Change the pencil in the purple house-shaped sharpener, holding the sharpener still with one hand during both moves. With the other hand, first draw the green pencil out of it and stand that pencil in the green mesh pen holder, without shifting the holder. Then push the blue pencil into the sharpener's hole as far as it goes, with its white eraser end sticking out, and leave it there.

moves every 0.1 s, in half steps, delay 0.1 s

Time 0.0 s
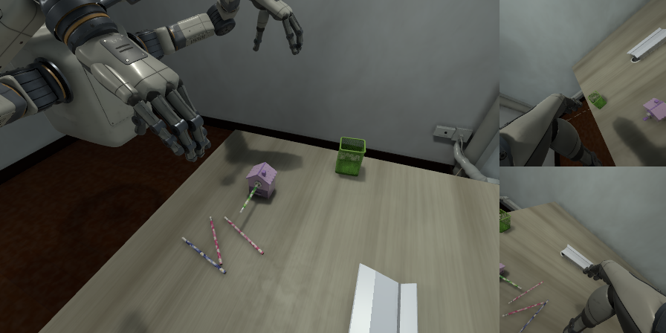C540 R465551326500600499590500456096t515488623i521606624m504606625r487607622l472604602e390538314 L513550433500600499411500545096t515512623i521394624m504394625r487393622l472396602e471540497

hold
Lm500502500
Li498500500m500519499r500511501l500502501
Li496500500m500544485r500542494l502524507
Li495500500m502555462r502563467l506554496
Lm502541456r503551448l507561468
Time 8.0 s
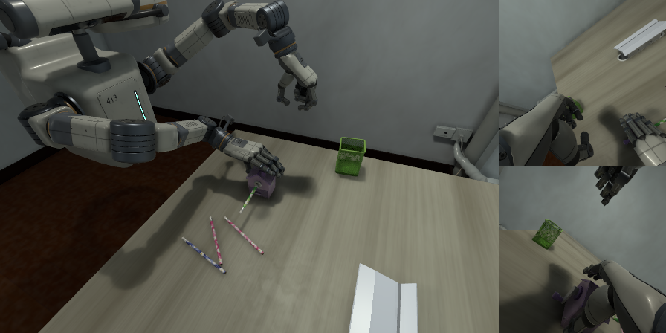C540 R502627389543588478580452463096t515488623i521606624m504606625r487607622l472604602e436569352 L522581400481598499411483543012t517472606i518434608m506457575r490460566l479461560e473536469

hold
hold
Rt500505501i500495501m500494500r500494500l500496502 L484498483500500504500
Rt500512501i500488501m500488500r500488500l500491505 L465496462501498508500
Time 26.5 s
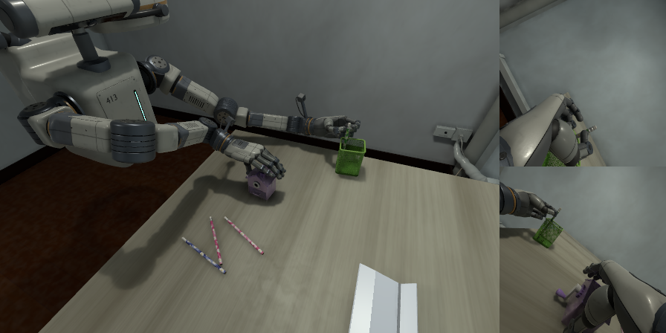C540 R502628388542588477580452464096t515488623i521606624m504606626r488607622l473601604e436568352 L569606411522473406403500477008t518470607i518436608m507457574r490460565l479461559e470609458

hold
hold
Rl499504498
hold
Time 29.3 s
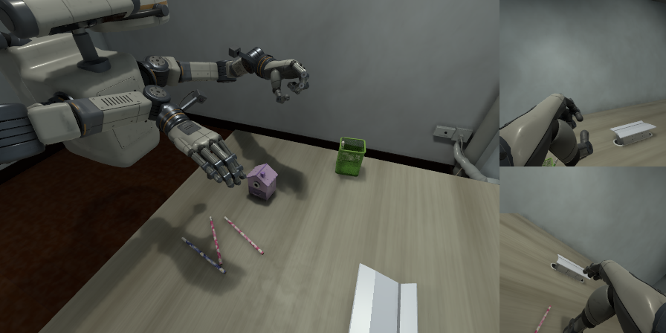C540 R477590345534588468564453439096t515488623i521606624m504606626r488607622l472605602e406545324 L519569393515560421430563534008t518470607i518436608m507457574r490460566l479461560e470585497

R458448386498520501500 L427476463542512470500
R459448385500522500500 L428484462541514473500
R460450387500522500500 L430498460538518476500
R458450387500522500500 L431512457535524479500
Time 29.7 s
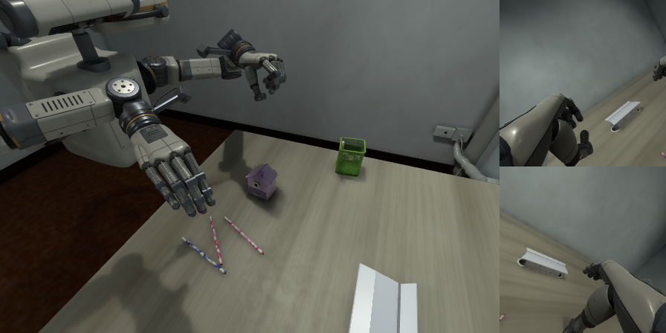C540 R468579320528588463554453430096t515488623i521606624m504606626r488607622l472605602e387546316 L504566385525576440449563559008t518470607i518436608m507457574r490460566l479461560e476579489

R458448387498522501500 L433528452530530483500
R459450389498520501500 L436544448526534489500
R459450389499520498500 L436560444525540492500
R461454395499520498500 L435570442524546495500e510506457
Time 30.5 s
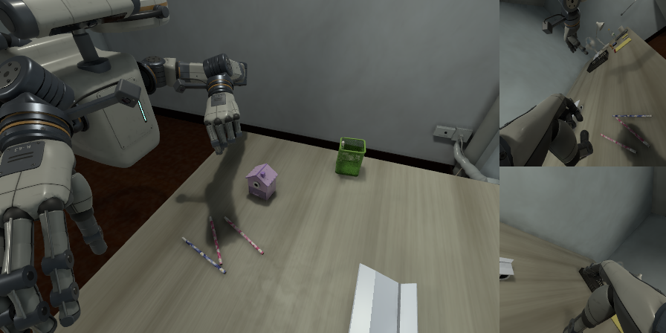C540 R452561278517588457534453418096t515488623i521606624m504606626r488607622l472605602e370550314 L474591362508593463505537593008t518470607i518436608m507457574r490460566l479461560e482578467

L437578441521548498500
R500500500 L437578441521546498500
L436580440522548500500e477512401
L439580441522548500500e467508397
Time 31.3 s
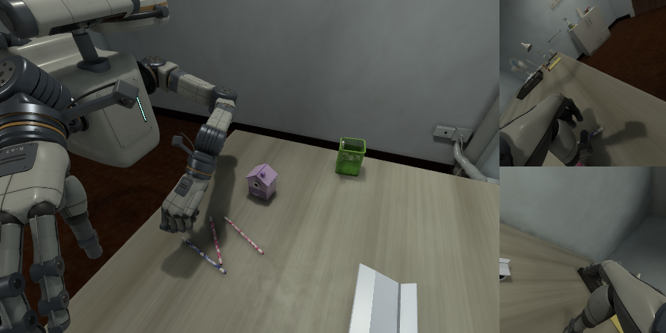C540 R452560278517588456533453418096t515488623i521606624m504606626r488607622l472605602e370550314 L449626341494599491562510578008t518470607i518436608m507457574r490460566l479461560e472586429

L499534498
hold
hold
hold
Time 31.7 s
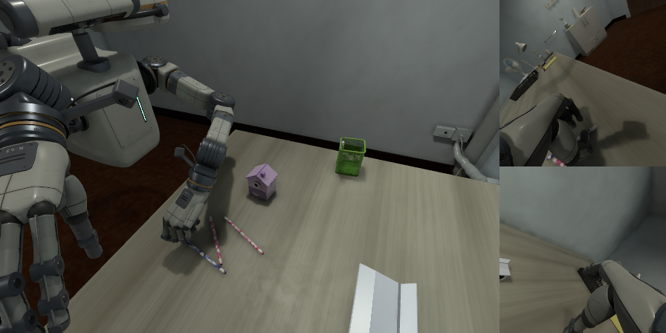C540 R452560278517588456533453418096t515488623i521606624m504606626r488607622l472605602e370550314 L448632340494599491563510577008t518470607i518436608m507457574r490460566l479461560e470590428

hold
L499514498501500502500
L496528495502502504500
L496530495
L497524499
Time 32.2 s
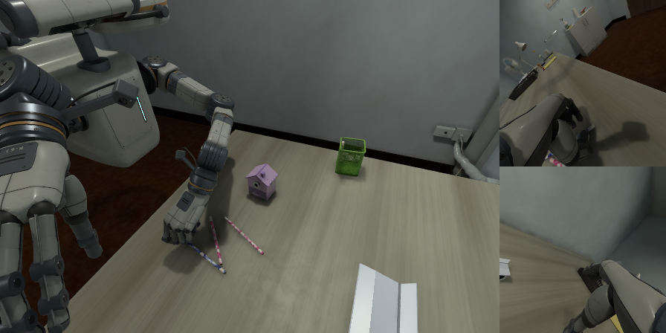C540 R452560278517588456533453418096t515488623i521606624m504606626r488607622l472605602e370550314 L448635340493599492563511577008t518470607i518436608m507457574r490460566l479461560e469591427

L500520500498500501500
L500518500e501500502
L500510500500500500500
hold
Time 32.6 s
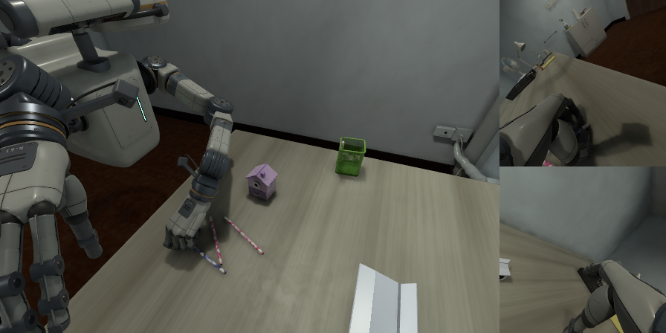C540 R452560278517588456533453418096t515488623i521606624m504606626r488607622l472605602e370550314 L448639340492599491563512577008t518470607i518436608m507457574r490460566l479461560e468593427

L500500500
hold
Lt500495500i501506500
hold
Li501506500
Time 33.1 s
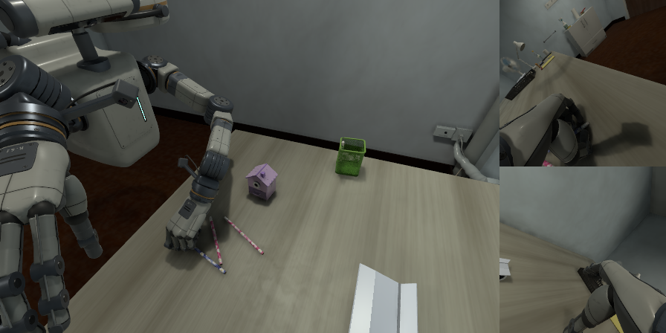C540 R452560278517588456533453418096t515488623i521606624m504606626r488607622l472605602e370550314 L448640340492599492563511577005t518468607i518439608m507457574r490460566l479461560e468593427

Li501506500
Lt500499500i501506500
Lt500499500i501506499
Lt500497500i500501500
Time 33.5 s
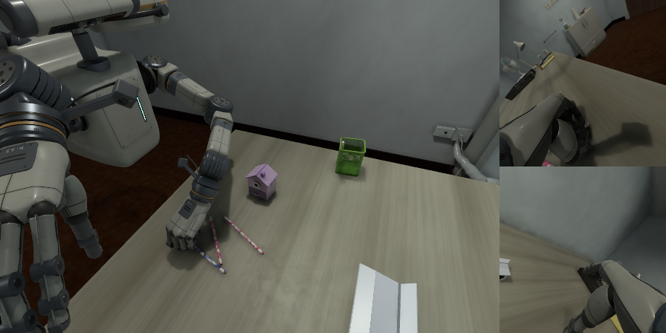C540 R452560278517588456533453418096t515488623i521606624m504606626r488607622l472605602e370550314 L448640340492599492563511577000t518465607i519446609m507457574r490460566l479461560e468593427

Lt500500498i500502498r500500499
L500502500t500498497i500504497m500500497r500500497l500500497
hold
Lt501496499m500500497r500500497
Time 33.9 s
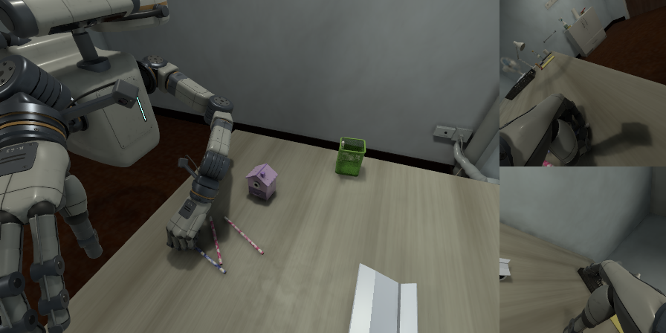C540 R452560278517588456533453418096t515488623i521606624m504606626r488607622l472605602e370550314 L448640340492599492563511577000t518465606i519447608m507457572r490460564l479461558e468593427

Lm500500497r500500497l501499498
L500502500i501504498m500500497l501499498
Lt500497499m500500497r500500497l501499498
Lm500500497l500500498
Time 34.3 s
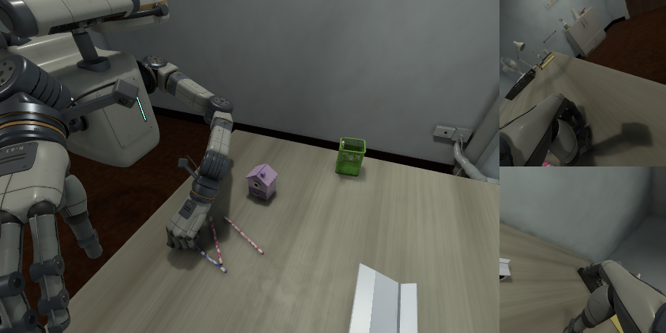C540 R452560278517588456533453418096t515488623i521606624m504606626r488607622l472605602e370550314 L448640340492599492563511577000t518465606i519447608m507456569r490460561l479460555e468593427

Lm500500497r500499497l500500498
hold
Lm500499498l500499499
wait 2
L500504500
L500508500
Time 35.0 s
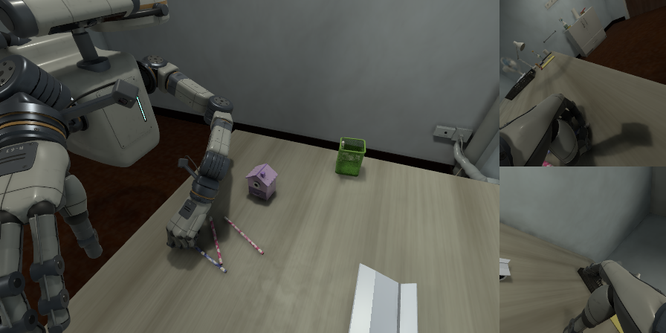C540 R452560278517588456533453418096t515488623i521606624m504606626r488607622l472605602e370550314 L448640340492599492563511577000t518465606i519447608m507455564r490459558l478459553e468593427

L500508500e504494498
L500510500e504492498
Le502496499
hold
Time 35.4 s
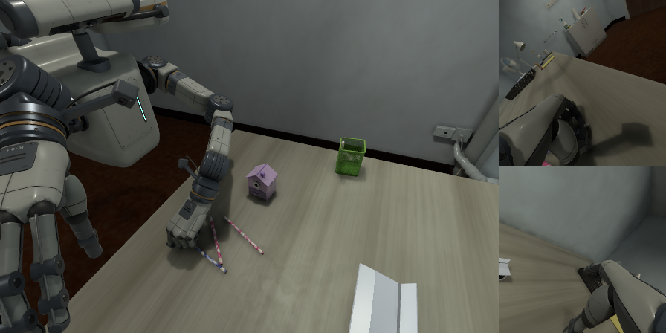C540 R452560278517588456533453418096t515488623i521606624m504606626r488607622l472605602e370550314 L448640340492599491563512577000t518465605i519447607m507455564r490459558l478459553e469592427

hold
hold
L503504501m500500502r500500501l500501501
L505498502m500501504r500500502l501501502
L505492502501500497500t500496499m500501504r500500503l501501503
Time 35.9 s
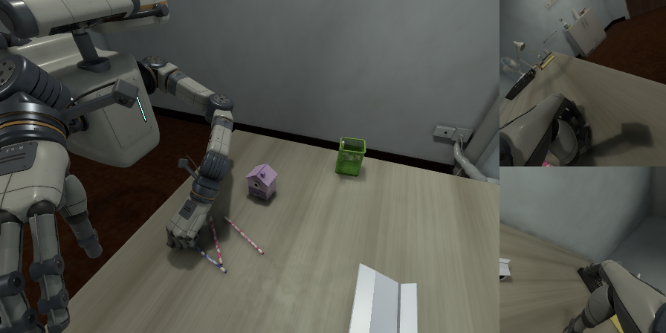C540 R452560278517588456533453418096t515488623i521606624m504606626r488607622l472605602e370550314 L448640340492599492563511577000t518465605i519447608m507456565r490459559l478459553e469591427

L505482502i500505497m500501503
L503464501t501494498i501506497r500500502
R502502504 L503444501t501494497i502507496
R507512523500496500500 L505428507502498499500
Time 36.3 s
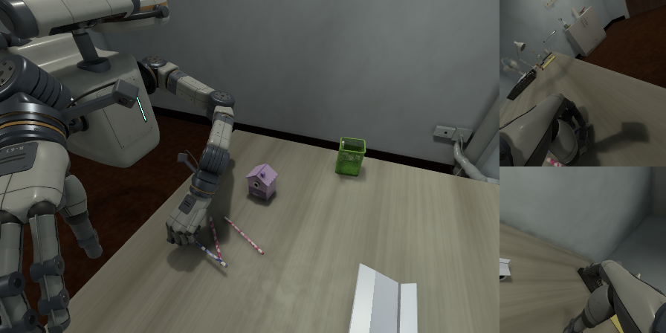C540 R452560278517588456533453418096t515488623i521606624m504606626r488607622l472605602e370550314 L449635340493599492563510577000t518464606i519447608m507457569r490459562l479460556e470589427

R513524547500490500500 L513420516506494500500t501492496i501508495
R519540574499484498500 L530418535512486497500e526440526
R525550593500478500500e502502499 L542420554516478498500t501491496i500509495r500500499
R530556606500476500500e511496500 L551424568521474498500
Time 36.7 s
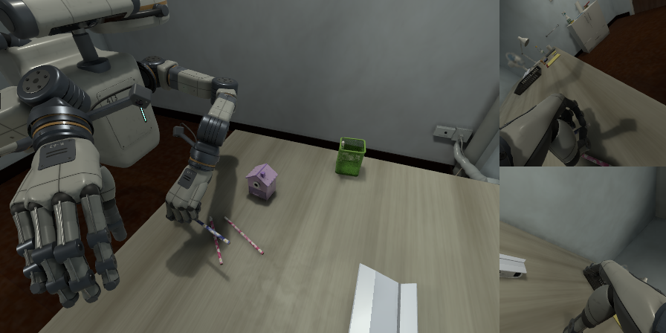C540 R456567290521588457540452422096t515488623i521606624m504606626r488607622l472605602e370551313 L454618346495600498558504582000t518464606i520448608m507457569r490459562l479460556e474579430

R532558610500474500500 L555426572521472498500t501490495i501510493m500499499l500500499
R529560609501474502500 L557428572521472498500
R531560613501474502500 L558426573523472497500t501488494i502511492
R533558612500474500500 L555426572524474496500
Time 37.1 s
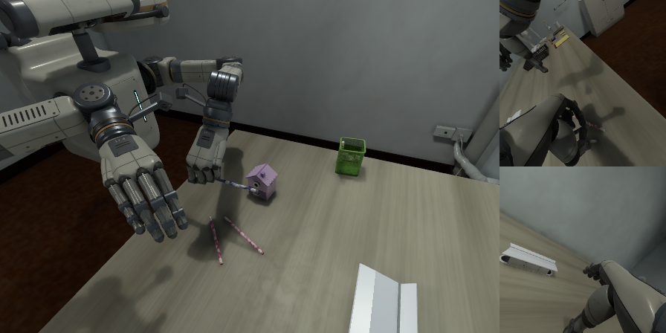C540 R462579314529588462555452431096t515488623i521606624m504606626r488607622l472605602e375551313 L466601362496599512539490591000t518464606i521448608m507456568r490459561l479460555e480567441

R531558608502474499500 L557428572524474496500t502487493i501512491m500500499r500500499
R530558606502474499500e573494515 L557428572523474497500e495444530
R532558610500474500500 L557428572523472497500t502486492i502514490l500500499
R530558611501474502500 L555432571523474497500
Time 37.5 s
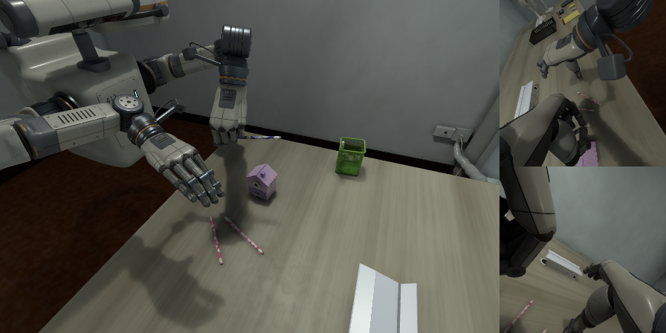C540 R469592339536588469567452443096t515488623i521606624m504606626r488607622l472605602e389550316 L478585379494596528520473594000t518464606i519448608m507456567r490459560l479460555e480555449

R530558606501476502500 L550438564521476498500
R536554609500478500500 L540450551516482498500t502484491i503515489m500500499r499499499l500499499
R542548608502480499500 L527466534510488498500
R547536600502484499500 L513484516506494498500t502483490i503516488
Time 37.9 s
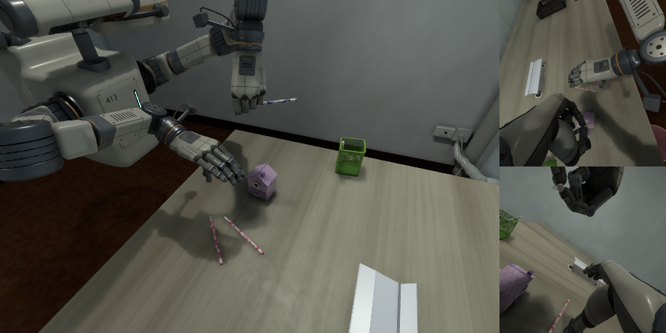C540 R477604363540588475576453456096t515488623i521606624m504606626r488607622l472605602e411552324 L488573392490591539504461592000t518464606i519448608m507456567r490458559l478459554e478547452

R550526590500490500500
R555518588 Lt502482489i504517487m500500499r500500499
R557512581502498499500
R548508565 Lt502481488i504518486l501500499
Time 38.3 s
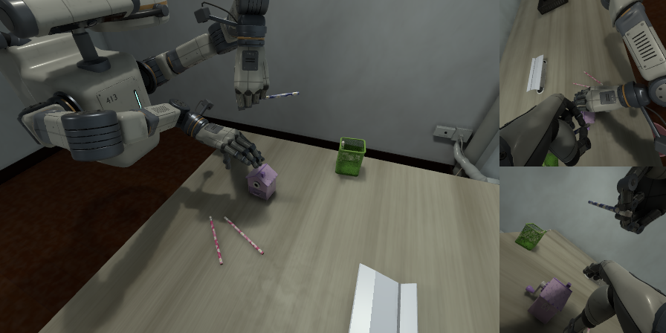C540 R489610383542588477579453460096t515488623i521606624m504606626r488607622l472605602e428556340 L489572393491591541502459591000t518464606i519448608m507456566r490458559l478459553e477545453

R533506545
R515504522
R505500507 Lt503480487i505519485m500500499r500499499
R502500499500500500500
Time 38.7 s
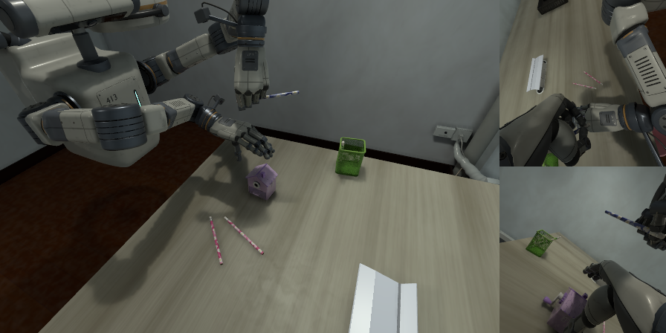C540 R495611391542588478579453461096t515488623i521606624m504606626r488607622l472605602e434559350 L489572393491591541502459591000t518464606i519448608m507456566r490458558l479459553e477545453

Lt503479486i505520484r500499499l500500499
R501502497
R507516495 Lt503478485i505521483m500499499r500500499
R515532494
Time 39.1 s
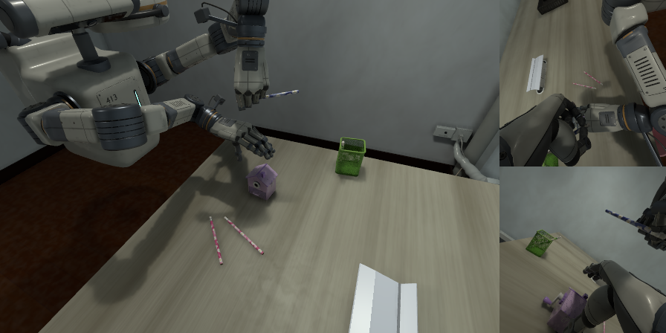C540 R495611391542588478579453461096t515488623i521606624m504606626r488607622l472605602e434559350 L489572393491591541502459591000t518464606i519448609m507456565r490457557l478459552e477545453

R519544494498498501500 Lt503477483i506522481l500499500
R520548492
R520544490
R516536491
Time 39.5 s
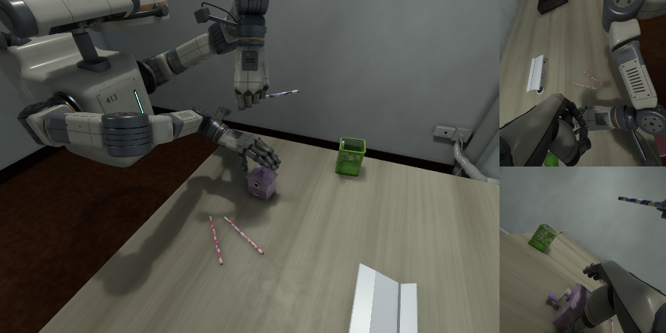C540 R499621389542588477579453462096t515488623i521606624m504606626r488607622l472605602e435564351 L489572393491591541502459591000t518464606i519448609m507455564r490458557l478458552e477545453

R515530494
R513526495
R507516495
hold
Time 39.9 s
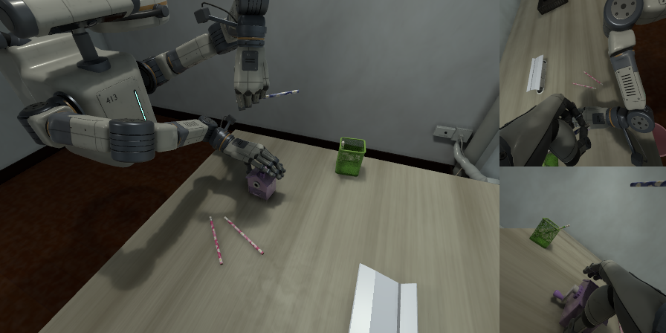C540 R502627387542588477579453462096t515488623i521606624m504606626r488607622l472605602e436568352 L489572393491591541502459591000t518464607i519448609m507455564r490458557l478458552e477545453

hold
hold
Rt500511501i500483501m500488499r500488500l500491505 L492502480501488502500t502480487i505519484m500500499r500499499l500500499
L481506458500476504500t501483489i504517486
Rt500514501i500486501m500489500r500489500l500491504 L470510437500464504500t501485491i504515488e489492463
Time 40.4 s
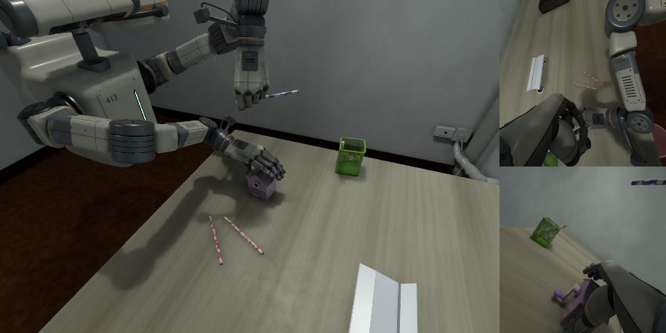C540 R502628387542588477579453462096t515490624i521602625m504604626r488604622l472603603e436568352 L488572391488591540499459591000t518464607i519448609m507455564r490457557l478458551e477545451

Rt500512500i500501500m500487500r500489500l500490504 L461512421500456504500t501486491i503514489e484490455
Rt500500501m500488500r500489500l500491502 L457510412499452507500t501487492i503513490e480492446
Rt500503500i500497500m500499500r500494500l500495502 L457512410499448507500t501488493i503512491
Rt500513501i500491501r500501500l501500500 L458512413499448507500t501489494
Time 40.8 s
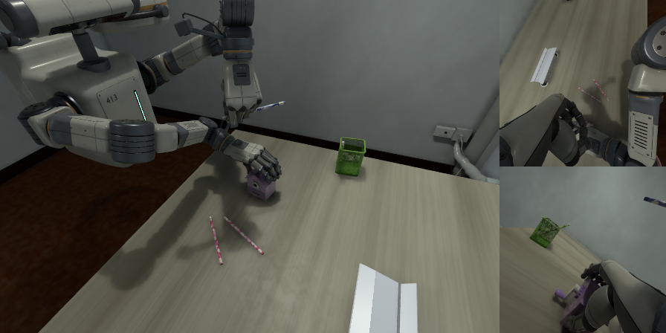C540 R502627387542588477579453462076t515500624i521592625m504591625r488588622l472590609e436568352 L480574375472590534473458587000t518464606i519448609m507455563r490457556l478458551e474544441

R500502500t500523500i500488500m501500500r500501500l500499500 L456512414499450507500
Rt500522500i500491500m501496500l500499500 L457516416499450507500i503511492
Rt498520499i500494499m501493499 L460522419499452507500
Rt496519498i500495499m500491499r500498500l501499500 L471532434500462504500t500490494
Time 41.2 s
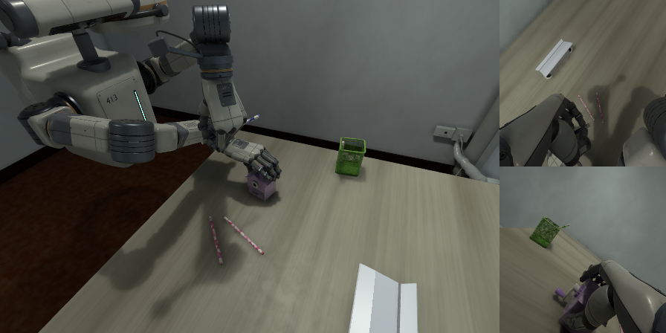C540 R502627387542588478579453462067t518504625i521581626m504593625r487589622l472589609e436568351 L469577355457588521445456571000t518464607i519448609m507455563r490457556l478458551e467544428

Rt495519498 L481544447499470503500e480512463
Rl502499500 L491556463499480503500e492518480
Rt494519499m501491500 L502562478499488503500
R501504502 L508572488
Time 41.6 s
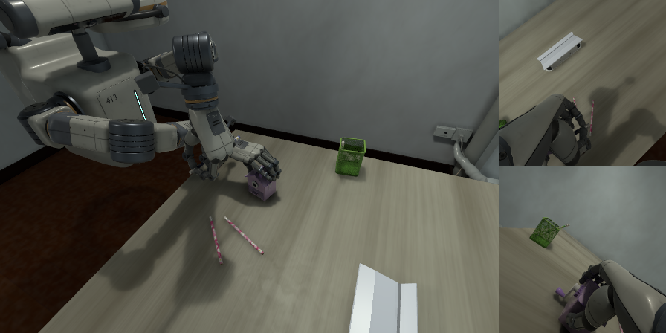C540 R502627387541588478580453462064t518505625i521576625m503592625r487588622l472589609e436568351 L464586343450586510432454557000t518464606i519448608m507455563r490457556l478458551e463547419

R501506502t494519499r501498500 L512580493500498500500
Rt493519499 L516582496
R500506500 L516584498
L516586498
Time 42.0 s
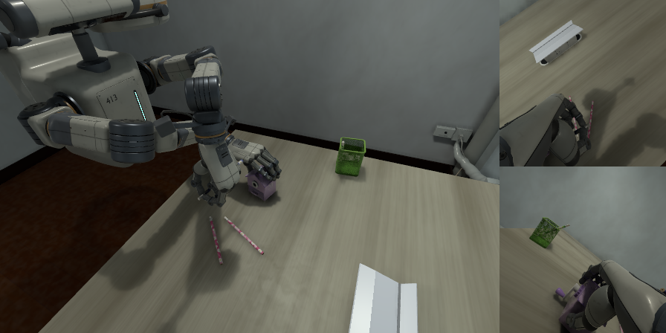C540 R502627387542588478579453462064t517505625i521576625m504592625r488588622l472589609e436568352 L466603341450586509430453555000t518464606i519448608m507455563r490457556l478458551e466556419

L516582496t500490495i502510493
Rt493519498 L514572498
Rl502499500 L512560504
Rt492519498 L509546507t501490495e509534505
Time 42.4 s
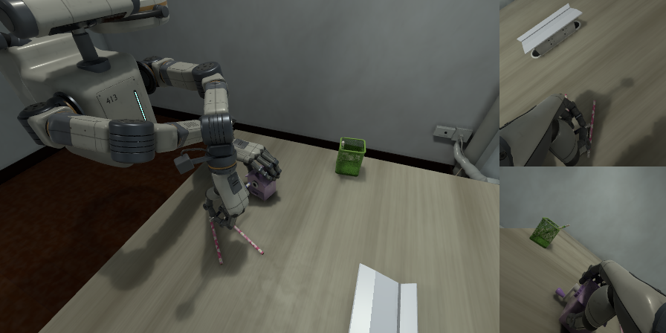C540 R502627387542588478579453462064t517505625i521576625m504592625r488588622l472589609e436568352 L470620340449586509430453555000t517464606i520448609m507455563r490457556l478458551e467566418

L507534508e507530508
L505520507e505520507
Rl503498500
hold
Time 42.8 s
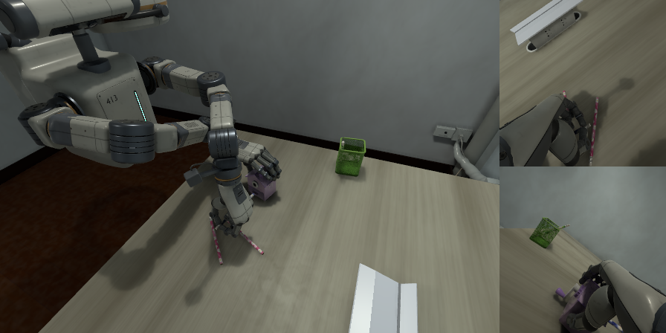C540 R502627387542588478579453461064t516505624i521576625m504592625r488588622l472590609e436568352 L471628342450586508430454555000t517464606i520448609m507455563r490457556l478458551e468572420

hold
Rt492519499 L493500509501506497500t502487493i502512491
L484498519502510495500t503480487i504519484m500500501r500501501l501500501
Rm501491499 L484498524502512495500t504476483i505522480
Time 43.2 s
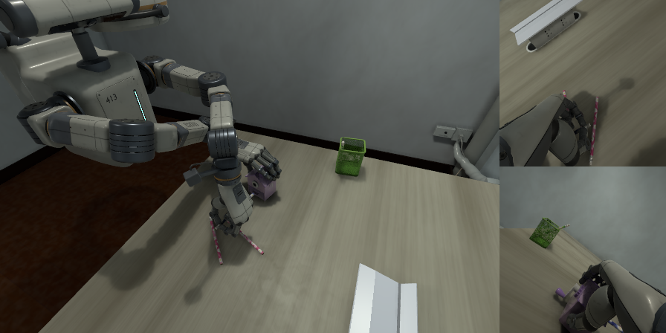C540 R502627387542588478579453461064t516505624i521576625m504592625r488588622l473590609e436568352 L471628343451586510431454556000t518464606i520448609m507455563r490457556l478458551e469572421

L485500521500512496500t504475483r499500500l501500500
Rt492519498 L490500513t503475483m500500499r500499499
Li506523480
hold
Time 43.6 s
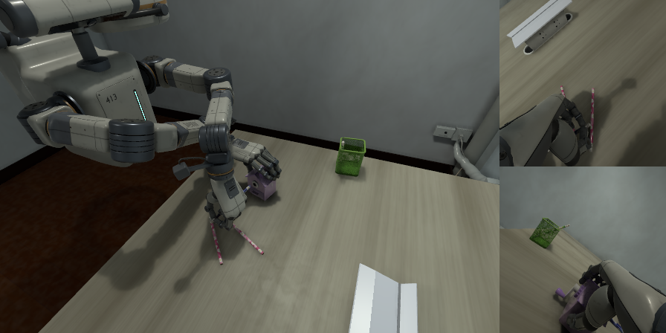C540 R502627387542588478579453461064t516505625i521576625m504592625r488588622l473589609e436568352 L467628347454588513433456561000t518464607i519448609m507455564r490457556l478458551e472571425

Rm501492500
L501500502501502502500
L506502504499504503500
Rt491519498 L509502507495506504500
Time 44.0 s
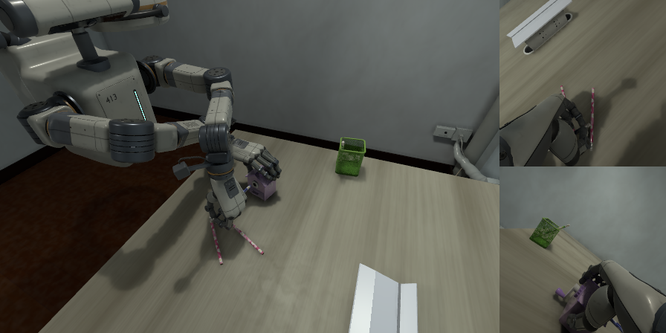C540 R502627387542588478579453461064t516505624i521576625m504592625r488588622l473589609e436568352 L467628347454588514434456561000t518464607i519448609m507455563r490457556l478458551e472571425

hold
hold
L500500500500502500500
Rl502498501
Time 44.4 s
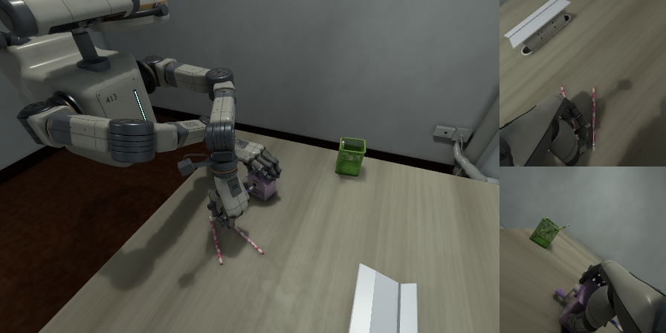C540 R502627387542588478579453461064t516505624i521576625m504592625r488588622l473589609e436568352 L469628348453587513437456564000t518464607i519448609m507455563r490457556l478458551e473572427

hold
hold
Rm501490499 L499502503
Rt493518499 L500502506
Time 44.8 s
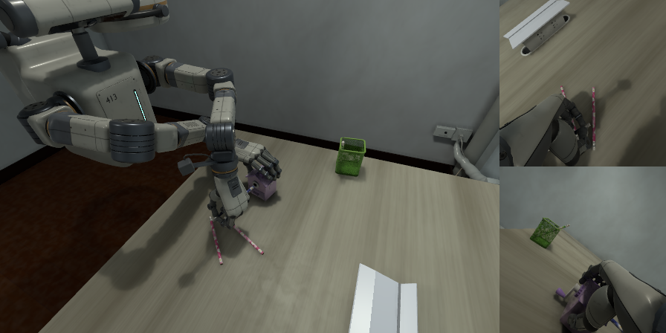C540 R502627388542588478579453461064t514506624i521576625m504593625r488589622l473590609e436568352 L469628348453587513437456564000t518464607i519448609m507455563r490457556l478458551e473572427

Rl501497501 L502502506
L504500505
L505500507
L507500506
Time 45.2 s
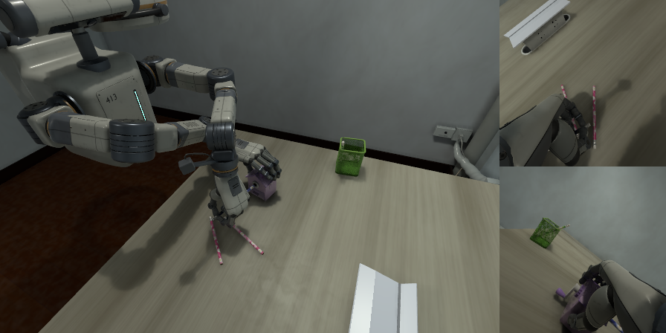C540 R502627388542588478579453461064t514505624i521576625m504593625r488589622l472591609e436568352 L469628349453587513437456564000t518464607i519448609m507455563r490457556l478458551e474572428

L507500506
L505502507
L505502507
Rt494518499r500498500 L507500506
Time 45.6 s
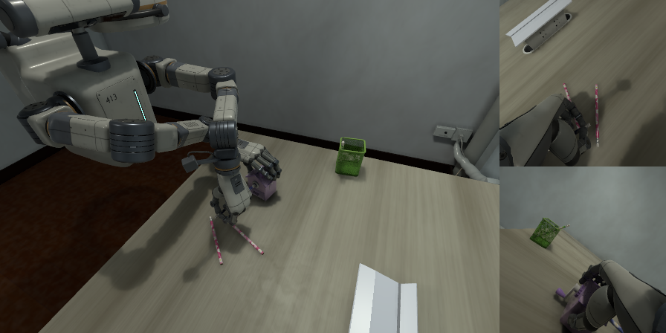C540 R502627388542588478579453461064t514505624i521576625m504593625r488589622l472590609e436568352 L470628351453587513437456564000t518464607i519448609m507455563r490457556l478458551e475572429

L509500507
R500500500500500500500 L500500500
L499502498
hold
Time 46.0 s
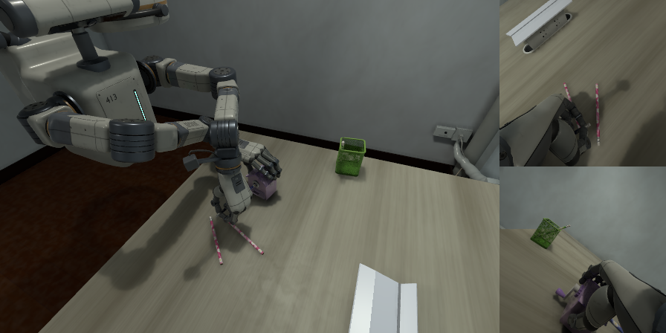C540 R502627388542588478580453462064t514505625i521576625m504593625r488589622l473590609e436568352 L470628351453587513437456564000t518464607i519448609m507455563r490457556l478458551e475572430

Rt496518499m501491500
hold
hold
L502500499
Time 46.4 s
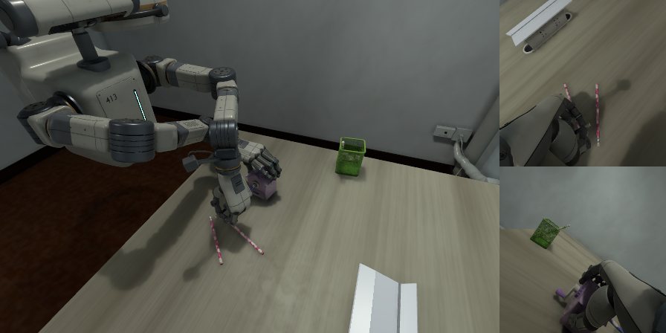C540 R502627388542588478579453461064t514505625i521576625m504593625r488589622l473590609e436568352 L470628351453587513437456564000t518464607i519448609m507455563r490457556l478458551e475572430

R499502498t497518499l501497501 L506498500499496503500
L510496503499494503500
R498502496r500497500 L513498505498496501500
Rm500490499 L513500510
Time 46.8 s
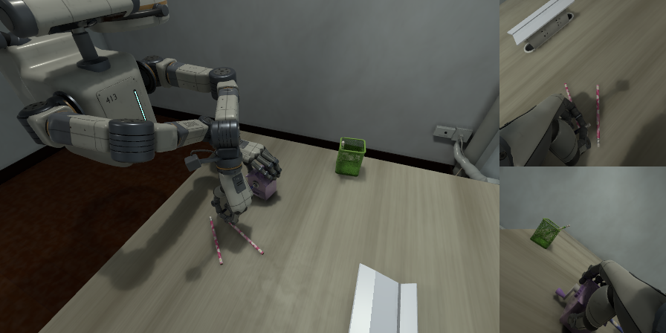C540 R502627388542588479579453462063t514506625i521576625m505593625r488589622l473590609e436568352 L471628351451587512436456563000t518464607i519448609m507455563r490457556l478458551e475572430

R498502494 L514500514i506523478
R497502493i499499500l499497501 L514500514
R496502491 L514502514
L514502514
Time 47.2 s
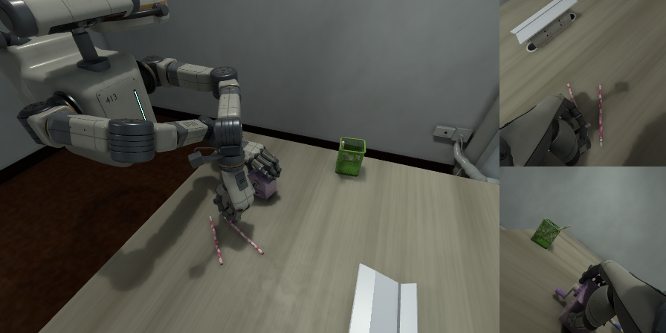C540 R502627388542588479580453462063t516506625i521576625m505593625r488589622l473590609e436568351 L472628352451587511436456563000t518464607i519448609m507455563r490457556l478458551e476572432

L514500514
L508500510
L508500510
L508500510
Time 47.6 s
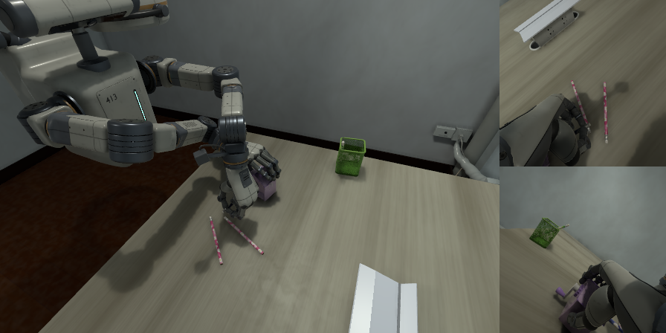C540 R502627387542588478579453462063t516507625i521576625m504593625r488589622l473589609e436567351 L475628355452587511436456563000t518464607i519448609m507455563r490457556l478458551e477572434

L508500510
L507500508
L507500508
Rt494517498i500498500 L507500508
